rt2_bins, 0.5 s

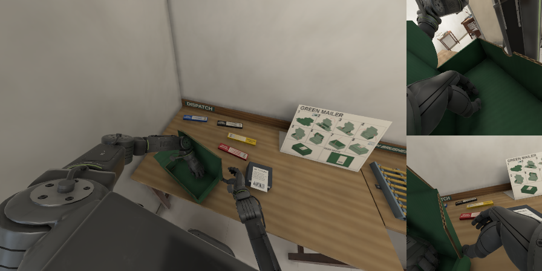R 419 40 123, 27 74 -62, 95 -32 3, 45, tips 13 13 104, 18 71 106, 3 71 105, -10 71 103, -23 73 92. L 398 207 14, -13 2 -99, 28 96 -2, 15, tips 14 -34 100, 18 -56 104, 4 -68 103, -10 -68 102, -23 -72 92. Base. Head 24 49. Camera 121 29 730, 60 26 -76, 40 -92 0

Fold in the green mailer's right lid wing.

0 135 152 129 128 128 128 84 128 125 128 128 128 128 128 128 128 128 128 128 128 128 128 128 128 128 128 128 128 87 127 149 130 128 119 128 127 123 130 127 127 129 128 127 128 128 128 128 128 128
